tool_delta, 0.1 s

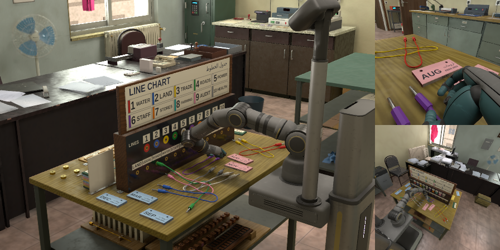R 132 920 2235, 14 74 65, 98 0 -21, 17, tips 14 19 90, 14 60 92, 5 37 62. Base. Camera 942, 0 32 95, 100 1 0

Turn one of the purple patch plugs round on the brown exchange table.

R502501502500501500499t499500500i500501499m500500499
